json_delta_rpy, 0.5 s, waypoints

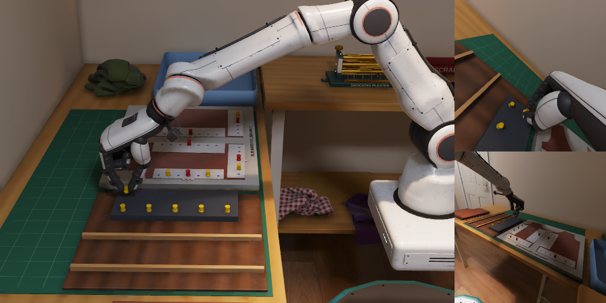R 797 64 68, 4 -13 -99, 100 0 4, 0, tips 21 52 176, 23 79 178, 9 62 97, -14 57 86, -30 57 77. Base. Camera 562 1293 785, 0 -89 -46, -100 0 1

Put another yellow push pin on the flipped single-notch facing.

{"arm": {"position": {"x": -51.9, "y": -82.2, "z": 32.9}, "rotation": {"roll": 0.1, "pitch": 0.1, "yaw": 0.0}, "thumb": {"thumb_x": 2.2, "thumb_y": 18.1, "thumb_z": -5.9}, "index": {"index_x": 2.9, "index_y": -17.3, "index_z": -6.7}, "middle": {"middle_x": 0.0, "middle_y": 0.7, "middle_z": -6.5}, "ring": {"ring_x": -0.4, "ring_y": 2.4, "ring_z": -6.1}, "little": {"little_x": -0.6, "little_y": 1.8, "little_z": -4.5}}, "base": {"forward": 0.2, "left": 0.0, "turn_left": 0.0}}
